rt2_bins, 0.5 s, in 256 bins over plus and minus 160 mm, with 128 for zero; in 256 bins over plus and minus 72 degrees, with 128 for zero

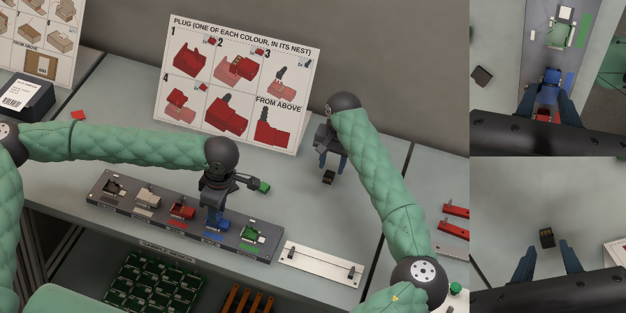R 973 -213 48, 0 0 -100, 2 100 0, 40. L 696 3 61, 0 0 -100, -100 4 0, 35. Base. Camera -426 -402 1532, 65 21 -73, 36 -93 5

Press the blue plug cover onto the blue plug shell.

0 128 128 128 128 128 128 161 127 129 120 128 128 129 202 128 128 128
